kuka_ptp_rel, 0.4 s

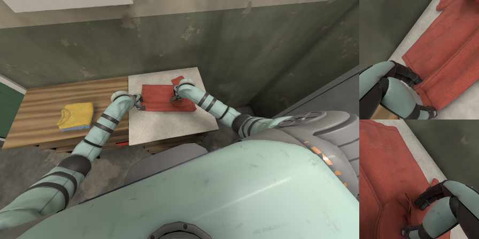R joints 20 23 -29 96 32 -83 61, 480 -169 25, -3 -1 -100, 100 0 -3, 41, tips 13 12 104, 17 66 105, 3 66 105. L joints 32 17 -40 83 37 -73 48, 501 58 22, -2 1 -100, -94 34 3, 41, tips 12 -12 104, 18 -66 105, 4 -66 105. Torso joints 346. Base. Head -20 63. Camera 70 -22 634, 39 -16 -91, -35 -94 1

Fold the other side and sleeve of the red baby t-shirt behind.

R: PTP_REL {A1 -1.19, A2 0.60, A3 -0.92, A4 0.79, A5 -5.66, A6 5.45, A7 0.32}
R: GRIP(40.4)
L: PTP_REL {A1 -1.63, A2 0.55, A3 -0.47, A4 1.41, A5 -5.36, A6 5.40, A7 0.19}
L: GRIP(39.8)
